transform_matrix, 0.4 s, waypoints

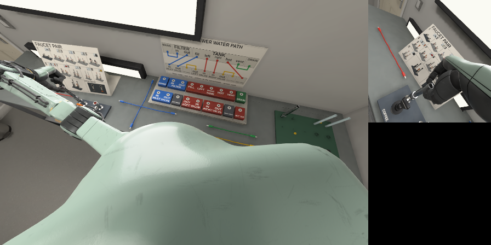R 751 475 1092, 5 -4 -100, 100 -6 5, 9, tips 19 38 148, 24 78 150, 8 54 83, -13 51 75. Base. Camera 86 -19 1641, 38 -14 -91, -34 -94 0
matrix: 0.062 0.997 0.050 0.751 0.997 -0.059 -0.042 0.475 -0.039 0.052 -0.998 1.092; gripper: 0.009; thumb: 0.019 0.038 0.148; index: 0.024 0.078 0.150; middle: 0.008 0.054 0.083; ring: -0.013 0.051 0.075
base: 0.000 0.000 0.000

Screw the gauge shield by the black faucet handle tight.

matrix: 0.062 0.997 0.050 0.751 0.997 -0.060 -0.042 0.474 -0.039 0.052 -0.998 1.092; gripper: 0.000; thumb: 0.008 0.049 0.148; index: 0.035 0.067 0.149; ring: -0.013 0.050 0.074
